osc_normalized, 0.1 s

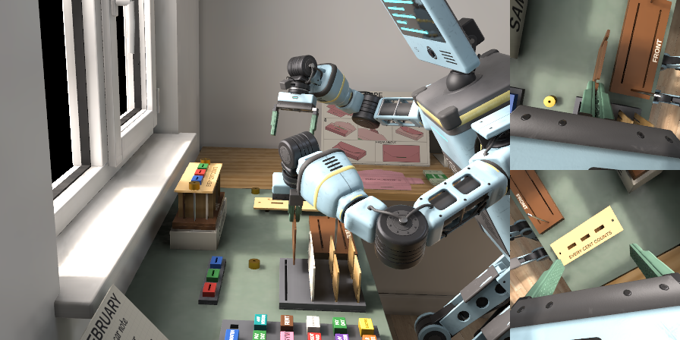R 537 -308 223, 12 34 -93, 95 -32 0, 110. L 532 118 113, 1 -43 -90, -100 0 0, 3. Base. Camera 572 1526 634, 4 -96 -28, -100 -5 2

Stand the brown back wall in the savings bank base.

[0.000, 0.000, 0.000, 0.000, 0.000, 0.000, -1.00, -0.038, -0.137, -0.005, 0.000, 0.000, 0.000, 0.99, 0.000, 0.000, 0.000]
